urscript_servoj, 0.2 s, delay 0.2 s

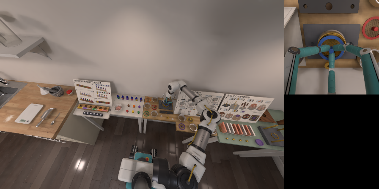R joints 98 34 -107 67 -80 80 150, 652 -180 930, 0 0 -100, 47 88 0, 7, tips 0 -10 199, 8 4 199, -9 6 199. Torso joints 361. Base. Camera 77 4 1875, 56 9 -82, 16 -99 0
servoj([1.7161, 0.5891, -1.8594, 1.1664, -1.3970, 1.3966, 2.6105])
rq_move(245)
set_thumb([0.000, -0.010, 0.199])
set_index([0.008, 0.004, 0.199])
set_middle([-0.009, 0.006, 0.199])
set_torso([0.361])
set_base([0.000, 0.000, 0.0000])

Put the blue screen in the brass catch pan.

servoj([1.7062, 0.5907, -1.8620, 1.1763, -1.4033, 1.3841, 2.6189])
rq_move(255)
set_thumb([0.000, 0.000, 0.195])
set_index([-0.007, -0.004, 0.193])
set_middle([0.005, -0.004, 0.193])
